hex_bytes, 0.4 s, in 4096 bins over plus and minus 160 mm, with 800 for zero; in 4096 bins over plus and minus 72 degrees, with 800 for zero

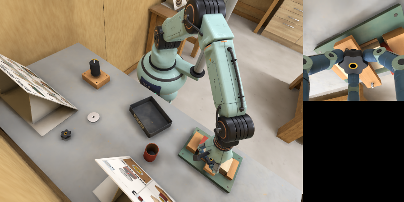R 330 624 240, 17 99 1, 11 -3 99, 31, tips 0 -24 145, 20 12 145, -20 12 145. Base. Camera 1609, 12 77 62, 99 -16 0

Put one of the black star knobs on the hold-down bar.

6877C88CA7D282178FE21800800800800800800800800800800800800
